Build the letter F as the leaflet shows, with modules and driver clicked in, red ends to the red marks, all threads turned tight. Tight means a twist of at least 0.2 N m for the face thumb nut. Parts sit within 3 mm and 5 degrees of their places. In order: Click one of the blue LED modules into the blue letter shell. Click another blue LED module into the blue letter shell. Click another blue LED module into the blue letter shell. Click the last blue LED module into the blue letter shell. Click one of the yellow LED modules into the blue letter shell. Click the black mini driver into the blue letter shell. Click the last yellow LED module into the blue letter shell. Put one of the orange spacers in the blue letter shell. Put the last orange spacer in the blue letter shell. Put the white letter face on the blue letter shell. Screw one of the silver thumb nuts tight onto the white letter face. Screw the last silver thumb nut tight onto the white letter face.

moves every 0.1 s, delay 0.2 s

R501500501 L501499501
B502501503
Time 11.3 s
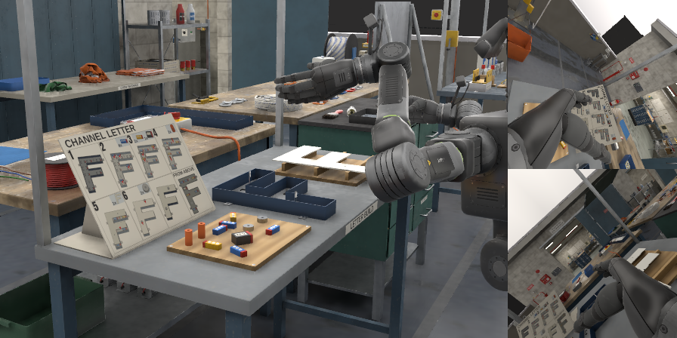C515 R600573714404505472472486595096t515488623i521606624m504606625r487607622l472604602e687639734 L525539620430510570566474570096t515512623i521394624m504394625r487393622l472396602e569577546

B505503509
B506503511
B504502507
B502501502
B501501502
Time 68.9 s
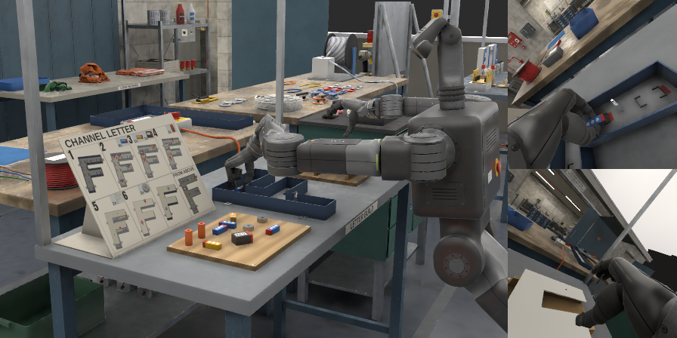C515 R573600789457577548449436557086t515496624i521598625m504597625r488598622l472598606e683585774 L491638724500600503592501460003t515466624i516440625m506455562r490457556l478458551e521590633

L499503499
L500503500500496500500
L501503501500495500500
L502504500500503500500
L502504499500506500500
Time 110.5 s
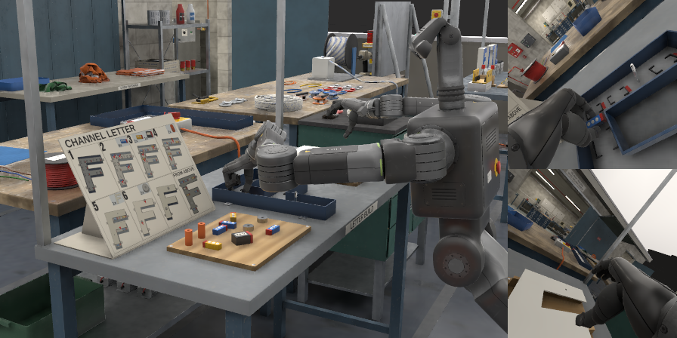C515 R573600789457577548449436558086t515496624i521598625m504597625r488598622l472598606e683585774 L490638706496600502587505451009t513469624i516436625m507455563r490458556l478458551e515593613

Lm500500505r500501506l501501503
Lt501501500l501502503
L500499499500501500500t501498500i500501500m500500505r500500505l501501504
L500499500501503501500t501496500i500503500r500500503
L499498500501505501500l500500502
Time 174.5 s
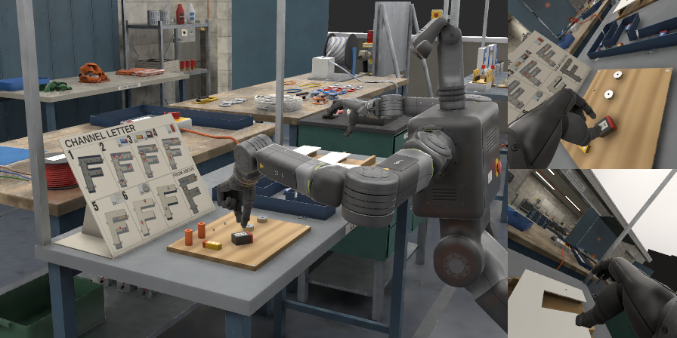C515 R573600789457577548449436557086t515496624i521598625m504597625r488598622l472598606e683585774 L493625614498600505539506408006t515468624i515438625m506457574r490459566l479461560e553584531

L500499500
L501503500500499500500t500506500i500494500
L502511500499497500500t500512500i500489500
L502516500499496500500t500512500i500488500
L501516500
L501513500
L500511500
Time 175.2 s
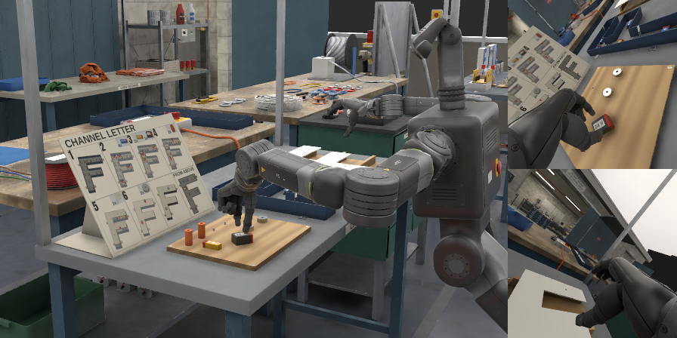C515 R573600789457577548449436557086t515496624i521598625m504597625r488598622l472598606e683585774 L494630614497600504542505410023t515479624i515427625m506457574r490459566l479461560e554585530

L500506501
hold
hold
L500499500
hold
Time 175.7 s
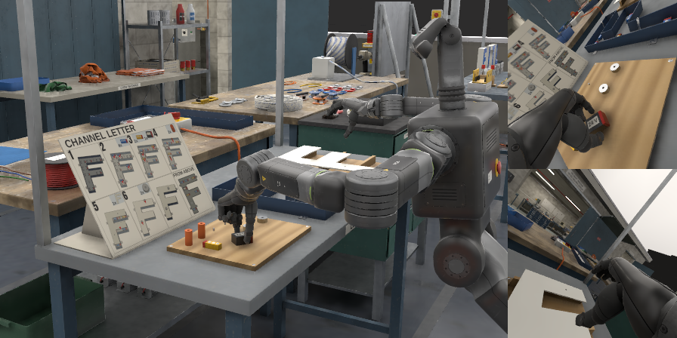C515 R573600789457577548449436557086t515496624i521598625m504597625r488598622l472598606e683585774 L494634614497600504542505410025t515481624i515425625m506457574r490459566l479461560e554585530

Lt500497500i500503500
Lt500495500i500505500
Li500505500
Lt500496500i500505500
Lt500497500i500505500
Lt500497500i500505500
Lt500496500i500503500
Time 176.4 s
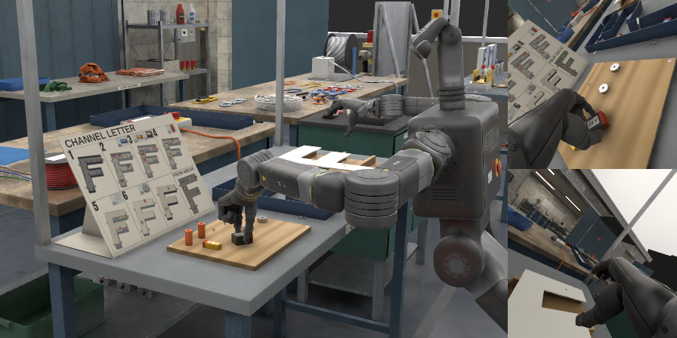C515 R573600789457577548449436557086t515496624i521598625m504597625r488598622l472598606e683585774 L494634614497600504542505410016t515475624i515432626m506457574r490459566l479461560e554585530

Lt500496499i500505498l500500499
Lt500491498i501510497m500500497r500500497l500500498
Lt501487497i502514496l501500497
Lm500500497r500500497
Lt501486496m500500497r500500497l501499497
L500499500i501513496m500500497r500500497
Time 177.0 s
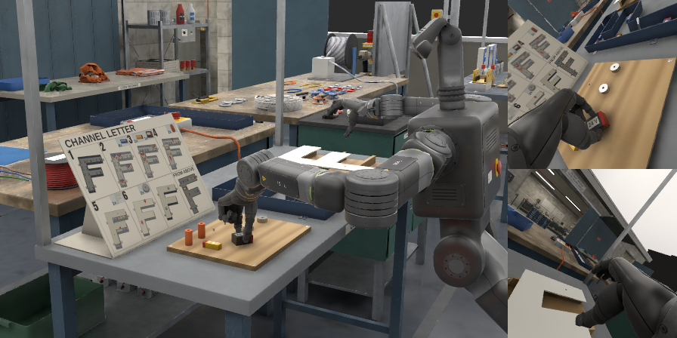C515 R573600789457577548449436557086t515496624i521598625m504597625r488598622l472598606e683585774 L494634614497600504542505410014t515474624i516434625m506457571r490460563l479461557e554585530

L500494500m500500497r500500497l500500498
L500486501m500500497r500500497l500500498
L501472507500498500500
L501463517500496500500m500500497r500499497l500499498
L502471533500493500500
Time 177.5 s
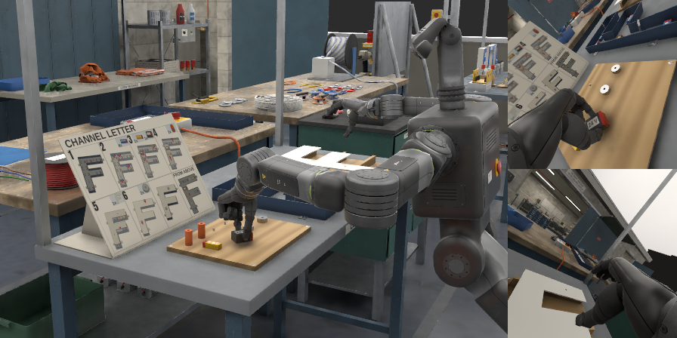C515 R573600789457577548449436557086t515496624i521598625m504597625r488598622l472598606e683585774 L494630614498600505543505410014t515474624i515434625m506457566r490460559l479460554e553585531

L502486549500491499500e470477523
L503496557500489500500m500499499r499499499l500499499e466471531
L503499558500489500500e465468536
L503499558501488500500e465471542
L503498557501488500500e467473547
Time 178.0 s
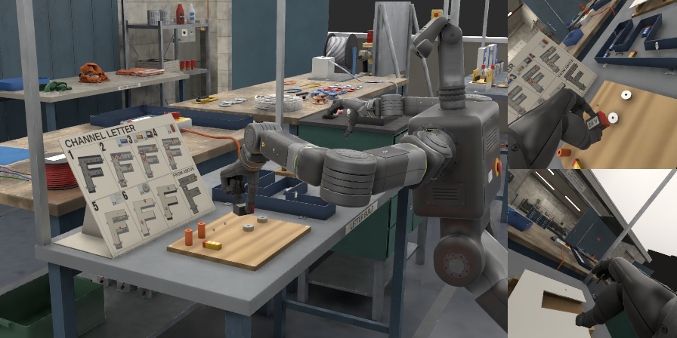C515 R573600789458577548449436557086t515496624i521598625m504597625r488598622l472598606e683585774 L495620635497600504556505417014t515474624i515434625m506456564r490458557l478459552e538572543

L504499558501488500500
L503499557501488500500
L503499557501488500500
L503499557500488501500e481483565
L503499557500488501500e486486566
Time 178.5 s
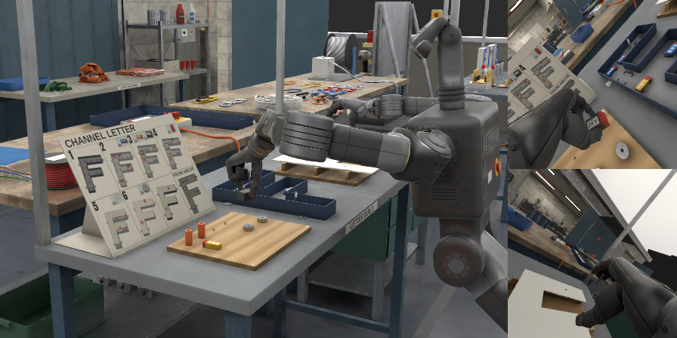C515 R573600789458577548449436557086t515496624i521598625m504597625r488598622l472598606e683585774 L496620665497600504571505430014t515474624i515434625m506456563r490458556l478459551e523561572

L503498557501488500500e491490566
L503501554501489500500e496494563
L503505548501490501500
L503515533500493501500
L502522518500496500500
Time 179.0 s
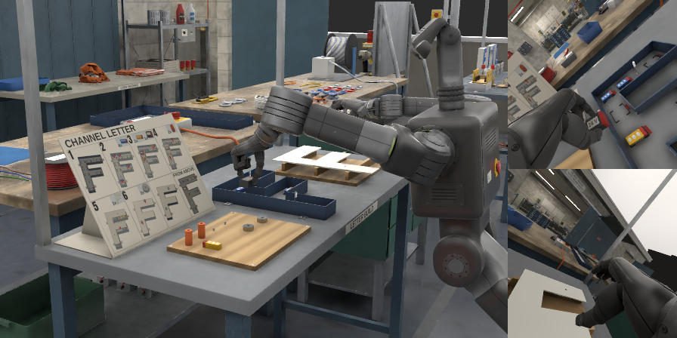C515 R573600790458577548449436558086t515496624i521598625m504597625r488598622l472598606e683585774 L497621692496600503583505445014t515474624i515434625m506456563r490458556l478459551e519556599

L500523505
L500520500
L500515499
L501510499
L500504499
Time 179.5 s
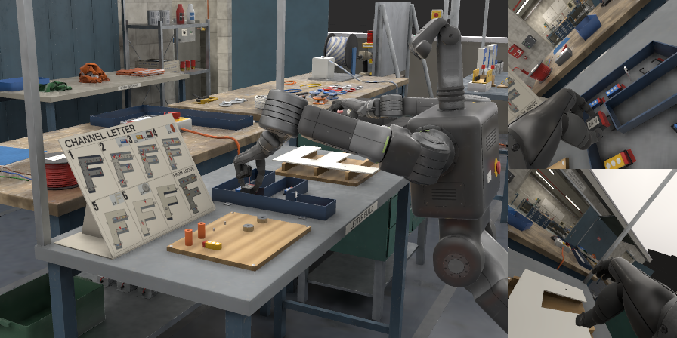C515 R573600789458577548449436557086t515496624i521598625m504597625r488598622l472598606e683585774 L498632702495600502587505451014t515474624i515434625m506456563r490458556l478459551e517562612

hold
L500499498
Le501497501
hold
hold
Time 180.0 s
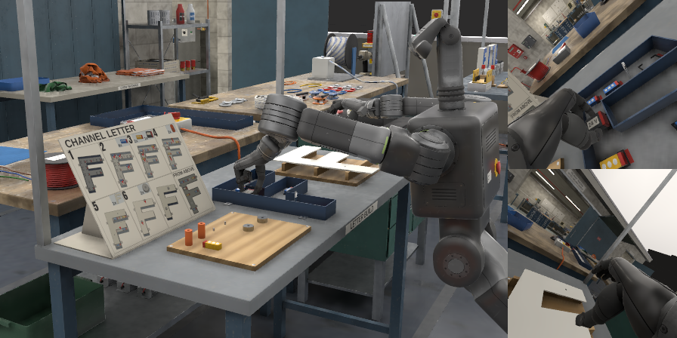C515 R573600790458577548449436558086t515496624i521598625m504597625r488598622l472598606e683585774 L498634702495600502587505451014t515474624i515434625m506456563r490458556l478459551e517563613

hold
hold
hold
L500498497
hold
hold
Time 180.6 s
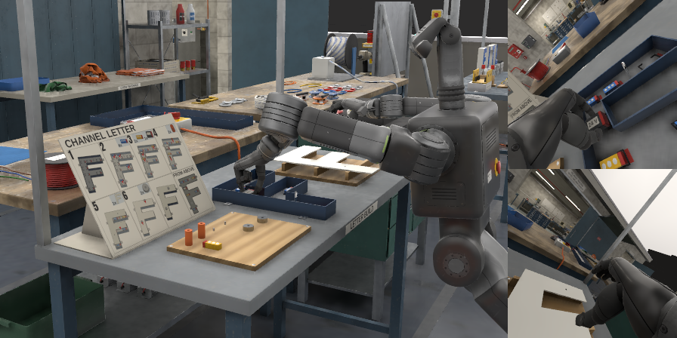C515 R573600790458577548449436558086t515496624i521598625m504597625r488598622l472598606e683585774 L498634702495600502587505451014t515474624i515434625m506456563r490458556l478459551e517562612

hold
L501501499501501501500
L501502500501501502500
L501503499501501501500
L501502498
L500501498
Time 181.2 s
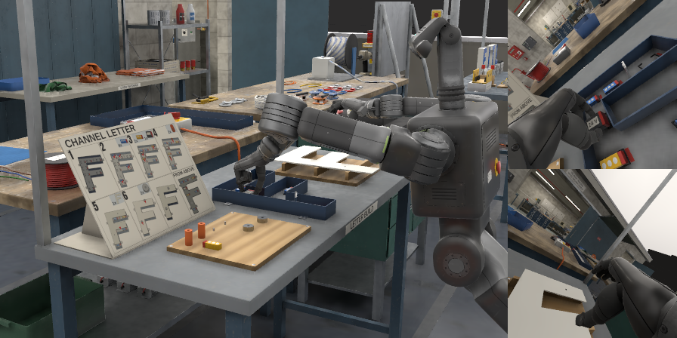C515 R573600789457577548449436558086t515496624i521598625m504597625r488598622l472598606e683585774 L498635702494600503586507450014t515474624i515434625m506456563r490458556l478459551e517563612

L499500499
L499500500
L501501500t499486497i502513497m500499499r500499499
hold
L502500499
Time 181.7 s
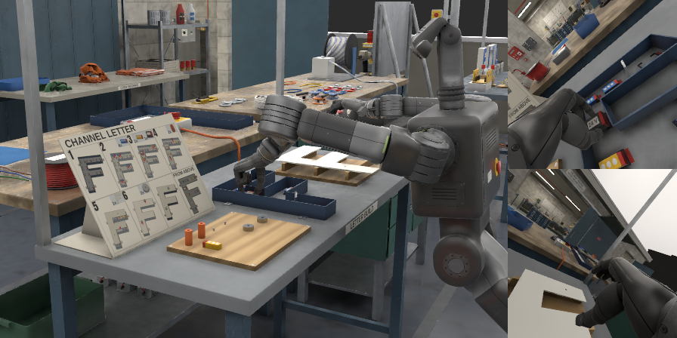C515 R573600789457577548449436558086t515496624i521598625m504597625r488598622l472598606e683585774 L498635702494600504586507449014t515474624i515434625m506456563r490458556l478459551e517564612

L501501498
L500502498
hold
hold
L500504499t503476492i505525491m500501501r500500501
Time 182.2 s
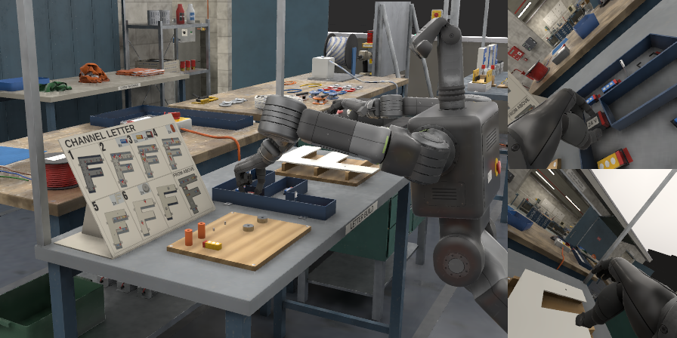C515 R573600789457577548449436558086t515496624i521598625m504597625r488598622l472598606e683585774 L498636702494600504586507450014t514473624i515434625m506455562r490457556l478459551e517564612

L500508499t505462483i507538481m500501502l500500501
L500512499t506458479i507541477m500500501
L500515499l500500499
L500518499t506459480i507541477m500500499r500499499l500500499
L499520499m500500499
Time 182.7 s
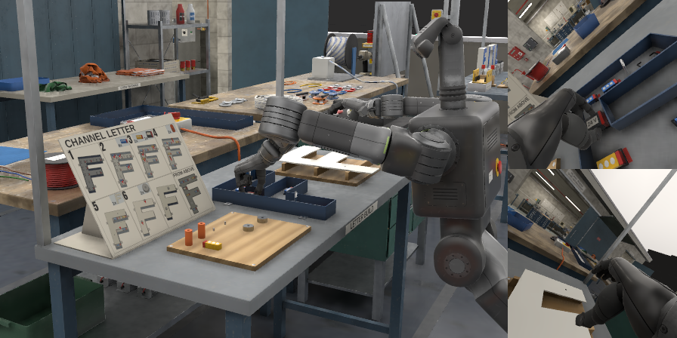C515 R573600789457576548450435557086t515496624i521598625m504597625r488598622l472598606e683585774 L498636702493600504586508450012t514472623i516434625m506455564r490457557l478458552e517565612

hold
L498518499
L498512499
L498505499e501497502
L498501499
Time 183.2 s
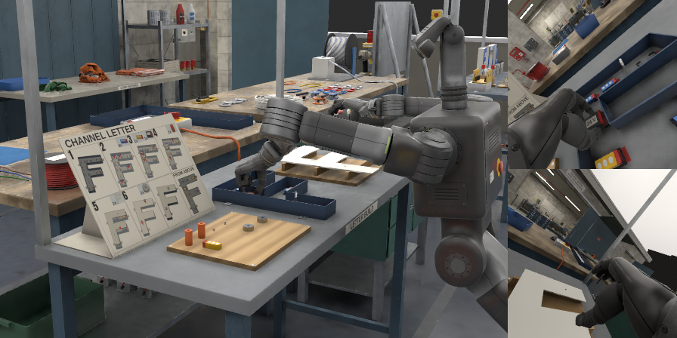C515 R574600789457576548450435557086t515496624i521598625m504597625r488598622l472598606e682585774 L498637702493600505586508450012t514471623i515433625m506455563r490457556l478458551e517566612

L499497499
L499496499
hold
hold
hold
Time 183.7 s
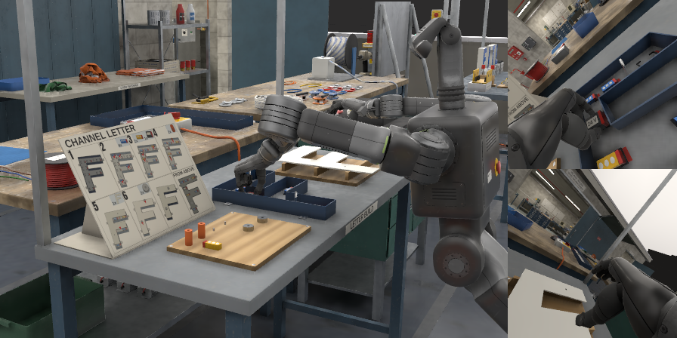C515 R573600790458577548449436558086t515496624i521598625m504597625r488598622l472598606e683585774 L498636702494600503586507449012t515471623i516433625m506455563r490457556l478458551e517564612

hold
L499498500t502478493i503523492
Lt499500500i500501500
Lt500501500i500499500
Li501498500
L500497498t501500500i501498500
L500496498t500500499i500498500
L500490499i500499500
L501482499t500499499i500501500
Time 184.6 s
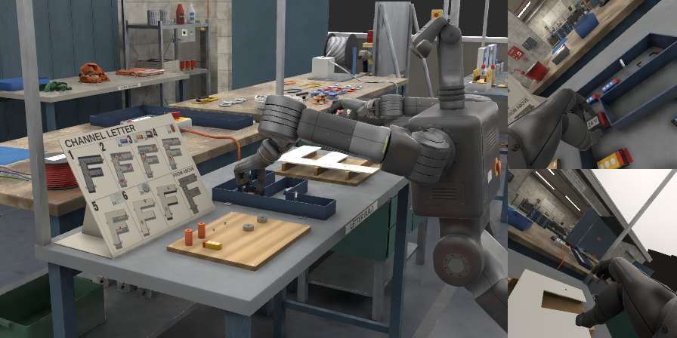C515 R573600789457577548449436558086t515496624i521598625m504597625r488598622l472598606e683585774 L498636702494600504586507450017t514475624i516431625m506455563r490457556l478458551e517564612

L500469495500498500500i500502500
L499462489500495500500t501502501i500501500m500501504r500502503l501501503e505480489
L495469473500488500500i499499500m500501506r500501503e505480482
L491483456500481500500m500500506r500502506l501502506e503487474
L488494447500476500500m500500506r500501504e502492471
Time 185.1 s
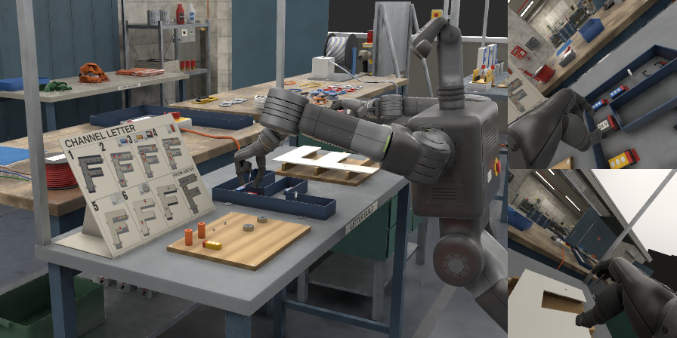C515 R573600790457577548449436558086t515496624i521598625m504597625r488598622l472598606e683585774 L497625700494600504588507452017t515475623i516432625m506456564r490457557l478459552e518558609

L487497445500474500500m500500505r500500504l500500503e502495472
L488499445500474499500m500501503r500500502l500500502e502498472
L488500445500475499500m500500502r500500502e503499473
L488500445499475500500r500500502l500500501e503501474
L488500444499474500500r500500502l501500501e504501474
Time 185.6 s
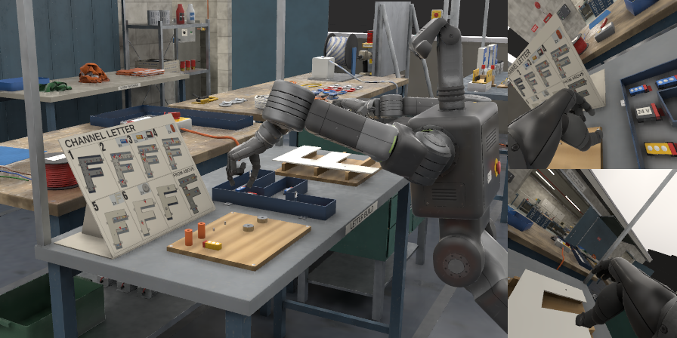C515 R573600789457577548449436557086t515496624i521598625m504597625r488598622l472598606e683585774 L491620673493600502600507495019t515477624i515430625m507457573r490459564l478461558e520554592

L488499444500474499500r500501501e505502473
L488500445500474499500e505504473
L488500445500474500500e505506475
L488500446499475500500e506505475
L488500445499475499500e507506475
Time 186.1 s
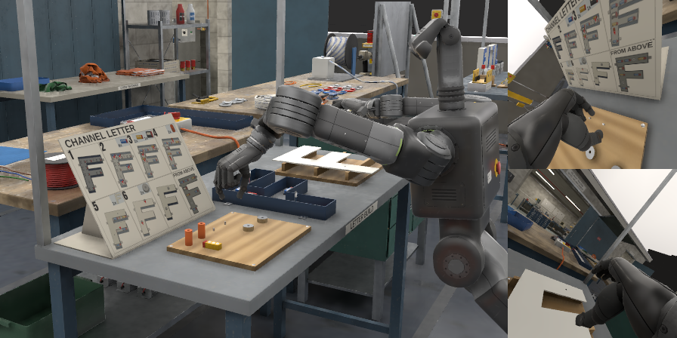C515 R573600789457577548449436557086t515496624i521598625m504597625r488598622l472598606e683585774 L485620644494600499591506540019t515477624i515430625m507457574r490460566l479461559e523555577

L487500445500474499500e508506475
L487500445500474500500
L488500447500475500500
L491506457500480500500
L494512470500486500500
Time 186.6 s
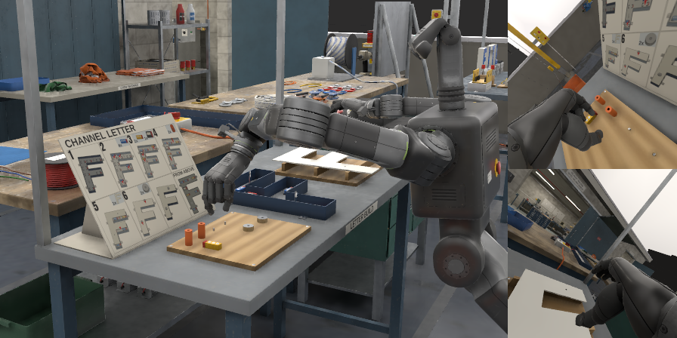C515 R573600789457577548449436557086t515496624i521598625m504597625r488598622l472598606e683585774 L478621616496600497564505577019t515477624i515430625m507456574r490460566l479461559e527559564

L497514483499492500500
L499512493
L500507498
L500502500500500500500
hold
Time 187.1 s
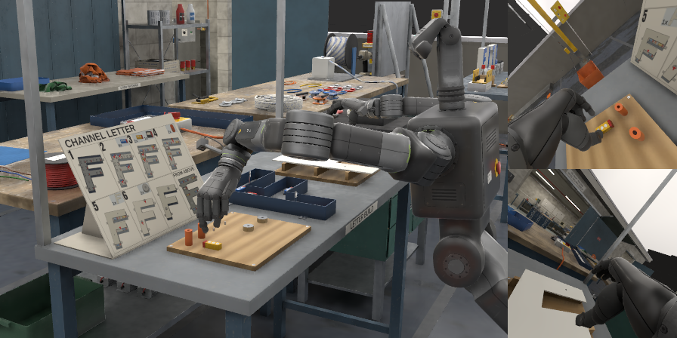C515 R573600789458577548449436557086t515496624i521598625m504597625r488598622l472598606e683585774 L476626605497600496549505587019t515477624i515430625m507456574r490460566l479461559e527563561

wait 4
L501499500
hold
hold
hold
L502507500500499500500i500499500e499499502
L502514499500498500500t501489498i502510498m500500499r500500499l500500499
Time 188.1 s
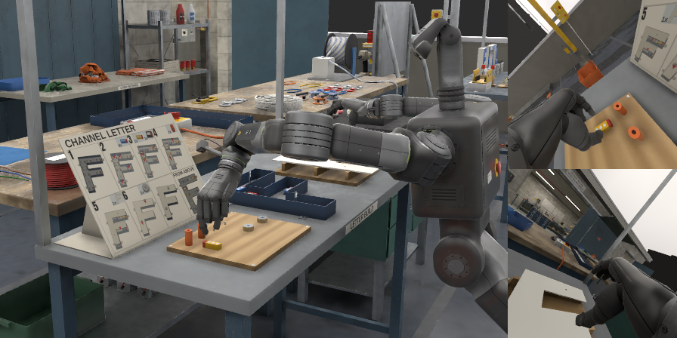C515 R573600789458577548449436557086t515496624i521598625m504597625r488598622l472598606e683585774 L476626605497600496549505587019t515477624i515430625m507456574r490460566l479461559e527563561

L502517499500498500500t500499500i500501500m500500501r500500501l500500501
L501516499t500492499i501507499m499500500r499500500l499500500
L501512500t502479493i503520493m500500498r500500498l500500498
L501508500t500498500i500502500m499500500r500500499l501500500
L501504500t499510503i498490503m500500501r500500501l501500501
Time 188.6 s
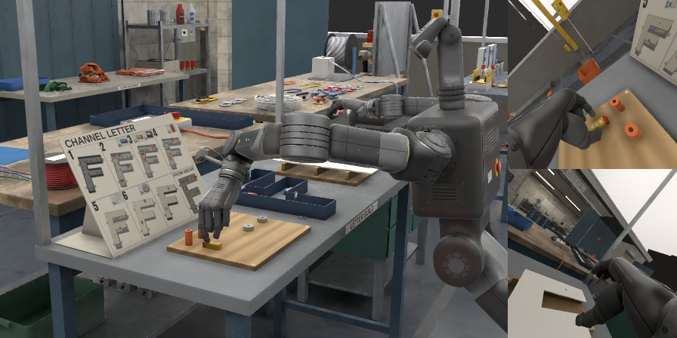C515 R573600789458577548449436557086t515496624i521598625m504597625r488598622l472598606e683585774 L477633605497600496547505588012t516472623i516434624m506457574r490460566l479461560e526565562

Lt498516504i497486504m500500502
Li497487503
Lt500502501i498494501
Lt500499500i500501500
Li501504499
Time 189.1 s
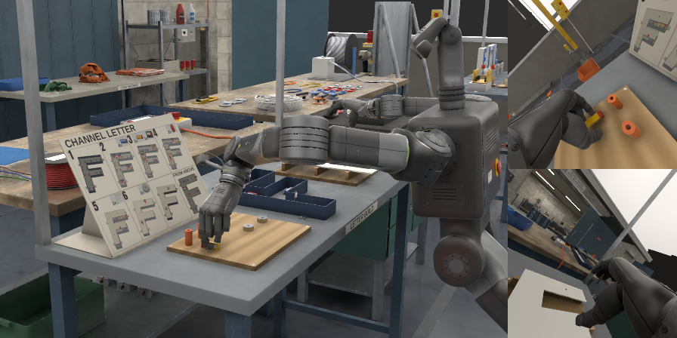C515 R573600789458577548449436557086t515496624i521598625m504597625r488598622l472598606e683585774 L477636605497600496547505588019t514476625i514429626m506457574r490460566l479461560e525566563

Lt500492499i501510499
Lt500494500
Li500506500
Lt500497500i500505500
Lt500495500i500505500
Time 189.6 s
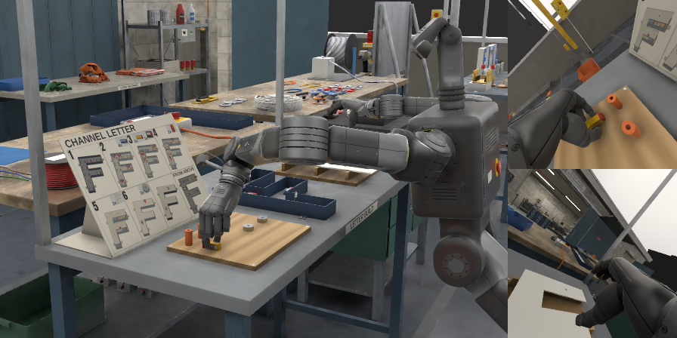C515 R573600789457577548449436557086t515496624i521598625m504597625r488598622l472598606e683585774 L477635605497600496547505588008t515470624i515437626m506457574r490460566l479461560e525566563

Lt500495500i501506500
Lt500499499i500502499
Lt501494498i501507498m500500499r500500499l500500499
Lt501488496i502512496m500500497r500500497l500500497
Lt502485495i503514495
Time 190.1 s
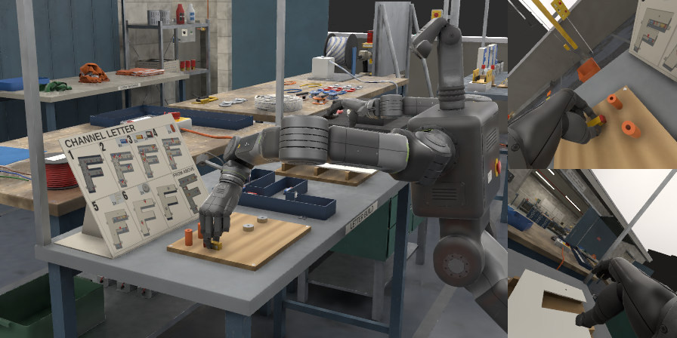C515 R573600789458577548449436557086t515496624i521598625m504597625r488598622l472598606e683585774 L477635605497600496547505588004t515467625i516441626m506457574r490460566l479461560e525566563

Lm500500497r500500497l501500497
Lt502485495i502514494m500500497r500500497
L500497500m500500497l501499498
L500492499m500500497r500500497l500500498
L501480501
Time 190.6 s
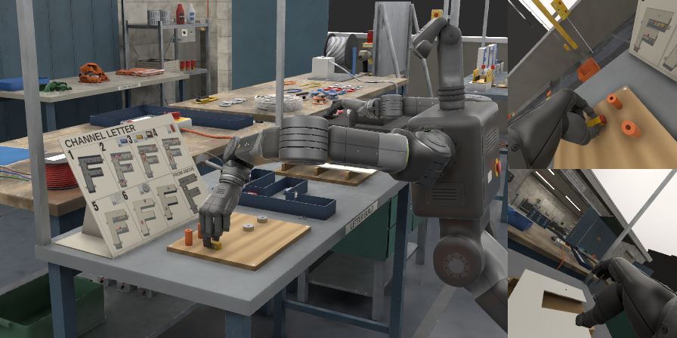C515 R573600789458577548449436557086t515496624i521598625m504597625r488598622l472598606e683585774 L477635605497600496547505588002t515466624i517442626m506456570r490460562l479461556e525566563

L502465503500501500500m500500497r500499497l500500498e504487500
L504463514500504500500e502483506
L507472533500510500500m500500497r500499498l500499498e496484518
L510485548500515500500e492486526
L511495553500517499500m500499498r500499499l500499499e490490530
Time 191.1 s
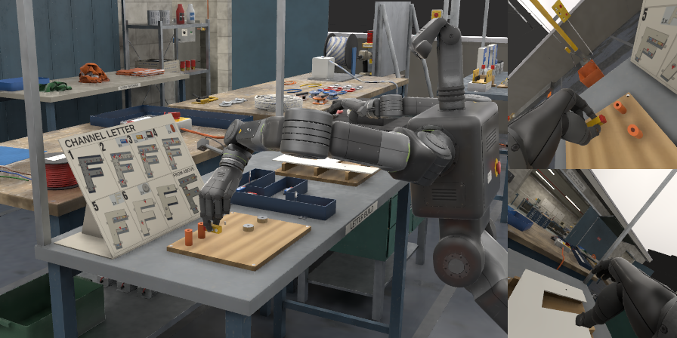C515 R573600789457576548449436557086t515496624i521598625m504597625r488598622l472598606e683585774 L477623609497600496551505586002t515466624i516442625m506456566r490459558l479460553e526559565

L511498554500518499500e490492533
L512499554501518500500e491493535
L512500554501517500500i502514495m500500499r499499499l500499499e492494535
L512499553501517500500e494494535
L511499554501517499500e495495537
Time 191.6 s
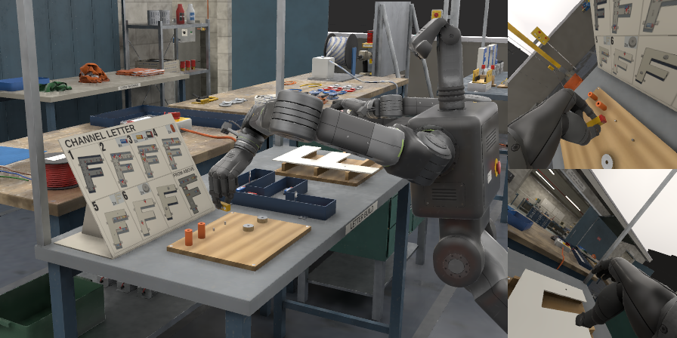C515 R573600789458577548449436558086t515496624i521598625m504597625r488598622l472598606e683585774 L483620637497600497575505566002t515466624i516442625m506455563r490458557l478459551e521555582

L511499554501518499500e496498536
L511498553501517500500e498498535
L512500552501517500500e499500536
L511499553501517500500e501499535
L511498553501518500500
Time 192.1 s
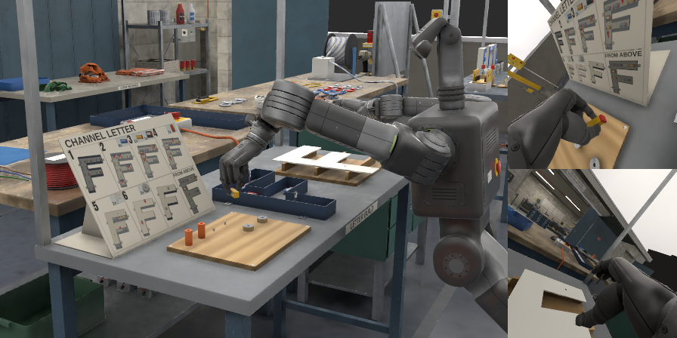C515 R573600789458577548449436558086t515496624i521598625m504597625r488598622l472598606e683585774 L489620666497600498591504541002t515466624i516442625m506455563r490458556l478458551e519554602

L512499553501518499500
L511498552501517499500
L511498552501517500500e506505536
L511499553501517500500e509503536
L511499553501517500500
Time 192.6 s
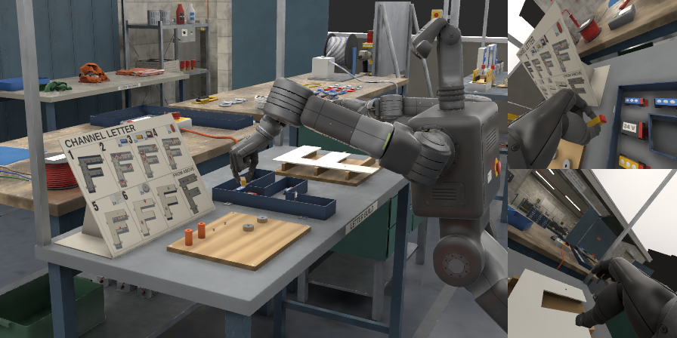C515 R573600790458577548449436558086t515496624i521598625m504597625r488598622l472598606e683585774 L494620694498600500599502510002t515466624i516442625m506455563r490458556l478458551e521555621

L511499553500517500500
L511498553500518500500
L512499554501518500500e515512537
L511498553501517500500e516518537
L511498553501517500500e517527538
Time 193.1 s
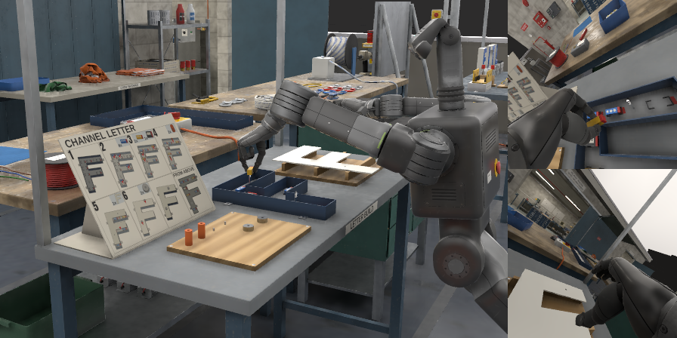C515 R573600790458577548449436558086t515496624i521598625m504597625r488598622l472598606e683585774 L500620723499600499598501479002t515466624i516442625m506455563r490458556l478458551e527560640

L510503548501516500500e517534535
L508510540501513500500e519532532
L505518527501509500500e515529523
L502522513501505500500e508524513
L500523503e502522505
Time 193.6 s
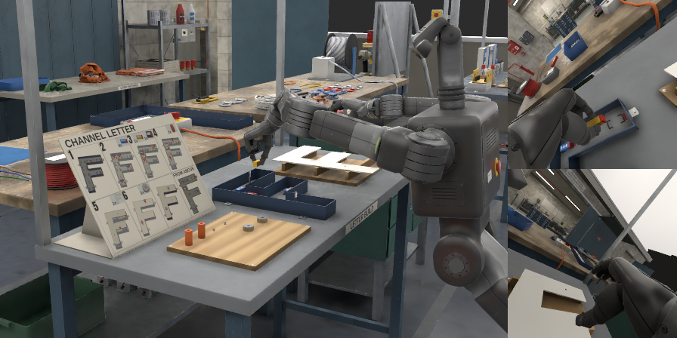C515 R573600790458577548449436558086t515496624i521598625m504597625r488598622l472598606e682585774 L505623748500600500588500453002t515466624i516442625m506455563r490458556l478458551e536575657

L500520499
L501517498
L500512498
L500507498
hold
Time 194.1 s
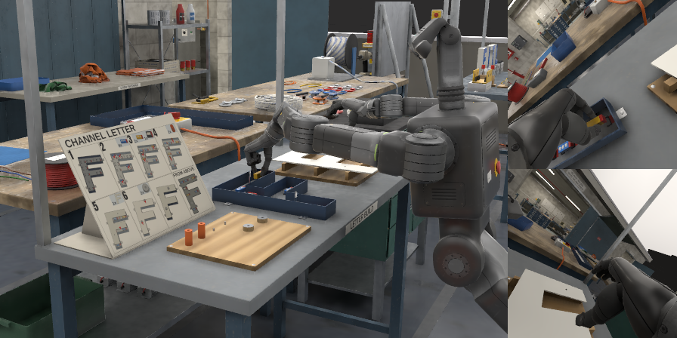C515 R573600789457577548449436557086t515496624i521598625m504597625r488598622l472598606e682585774 L506634750500600501587501451002t515466624i516442625m506455563r490458556l478458551e537583658

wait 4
L500499498
hold
hold
L501498498
hold
hold
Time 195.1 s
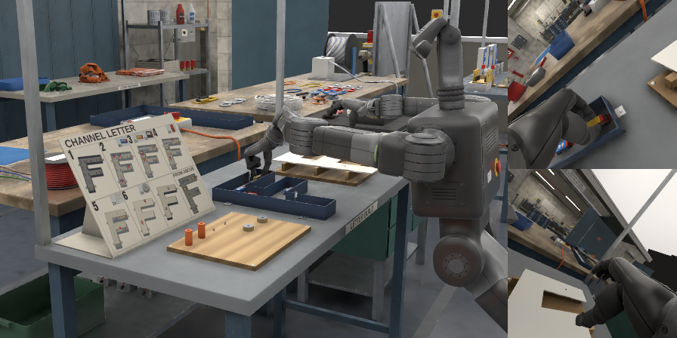C515 R573600790458577548449436558086t515496624i521598625m504597625r488598622l472598606e682585774 L506635750500600501587501451002t515466624i516442625m506455563r490458556l478458551e536583657

L500501499500497500500
L500502499500495500500
L501503499500496500500
L501502498
L500501498500501500500
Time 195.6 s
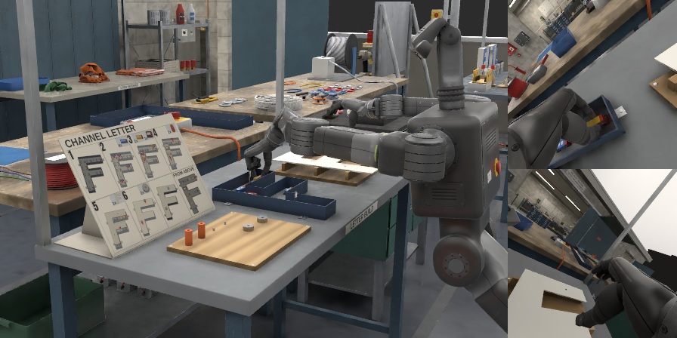C515 R573600790457577548449436558086t515496624i521598625m504597625r488598622l472598606e682585774 L505636750500600501589501455002t515466624i516442625m506455563r490458556l478458551e537584659

L499500499500503500500
L500500500500501500500
L501500500500498500500
L502500499500499500500
L502500498500502500500
